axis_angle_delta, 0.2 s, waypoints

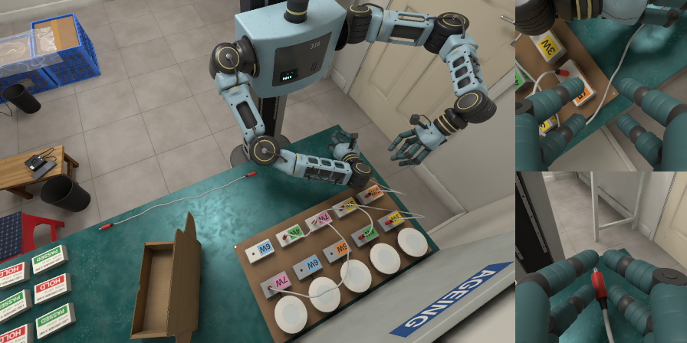R 314 99 69, -84 40 -36, 42 91 0, 2, tips 19 -9 131, 19 9 131, -19 12 132, -19 -13 132. L 497 166 159, -10 -50 -86, -76 59 -26, 28, tips 19 22 131, 19 -22 131, -19 -22 131, -19 23 131. Base. Camera 659 -432 816, -41 22 -88, 45 90 2

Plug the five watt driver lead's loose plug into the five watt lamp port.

right position: 0.4 -0.4 0.8; rotation: -0.78 0.61 0.09 0.1; gripper: 0.2; thumb: 0.0 0.0 0.0; index: 0.0 0.0 0.0; middle: 0.0 -0.7 -0.2; ring: 0.0 0.8 -0.3
left position: 0.0 0.0 0.0; rotation: -0.82 -0.58 0.03 0.1; gripper: 2.8; thumb: 0.0 0.0 0.0; index: 0.0 -0.1 0.0; middle: 0.0 0.0 0.0; ring: 0.0 0.0 0.0
base: 0.0 0.0 0.0
